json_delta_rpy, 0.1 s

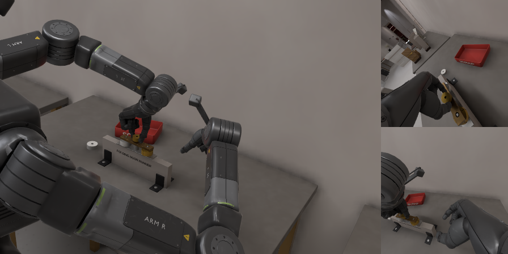R 522 -82 190, -14 66 -74, 98 21 0, 20, tips 15 23 124, 15 70 126, 6 44 74, -10 40 66, -21 39 60. L 506 121 129, 0 0 -100, 5 -100 0, 11, tips 14 -29 124, 16 -65 125, 7 -45 63, -10 -43 56, -22 -41 51. Base. Camera -230 -751 787, 66 59 -47, 70 -70 10

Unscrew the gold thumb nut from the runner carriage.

{"right": {"grip": 0.21}, "left": {"position": {"x": -0.3, "y": -0.2, "z": 0.7}, "rotation": {"roll": 0.0, "pitch": -0.1, "yaw": 9.2}, "grip": 0.00, "thumb": {"thumb_x": -1.9, "thumb_y": 6.9, "thumb_z": 1.0}, "index": {"index_x": -1.1, "index_y": -5.1, "index_z": 1.0}}}
